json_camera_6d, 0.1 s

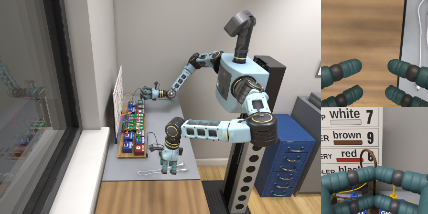R -148 -100 1637, -99 -4 -13, -9 -48 87, 0, tips 19 -4 109, 19 6 109, -19 6 107, -19 -6 107. L 24 271 1002, -16 87 47, -6 -48 87, 27, tips 19 22 109, 19 -21 109, -19 -22 109, -19 21 109. Base. Camera 854, 4 -88 -48
{"right": {"position": [-0.148, -0.100, 1.637], "rotation": [0.097, -0.875, -0.474, -0.093, -0.482, 0.871], "gripper": 0.000, "thumb": [0.019, -0.004, 0.109], "index": [0.019, 0.006, 0.109], "middle": [-0.019, 0.006, 0.107], "ring": [-0.019, -0.006, 0.107]}, "left": {"position": [0.024, 0.271, 1.002], "rotation": [-0.986, -0.110, -0.127, -0.059, -0.483, 0.874], "gripper": 0.027, "thumb": [0.019, 0.022, 0.109], "index": [0.019, -0.021, 0.109], "middle": [-0.019, -0.022, 0.109], "ring": [-0.019, 0.021, 0.109]}, "base": [0.000, 0.000, 0.000]}

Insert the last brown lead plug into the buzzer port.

{"right": {"position": [-0.155, -0.073, 1.646], "rotation": [0.151, -0.873, -0.464, -0.058, -0.476, 0.877], "gripper": 0.000, "thumb": [0.019, 0.007, 0.098], "index": [0.019, -0.012, 0.091], "middle": [-0.019, -0.009, 0.093], "ring": [-0.019, 0.009, 0.093]}, "left": {"position": [0.024, 0.271, 1.002], "rotation": [-0.986, -0.110, -0.127, -0.059, -0.483, 0.874], "gripper": 0.027, "thumb": [0.019, 0.022, 0.109], "index": [0.019, -0.021, 0.109], "middle": [-0.019, -0.022, 0.109], "ring": [-0.019, 0.021, 0.109]}, "base": [0.000, 0.000, 0.000]}
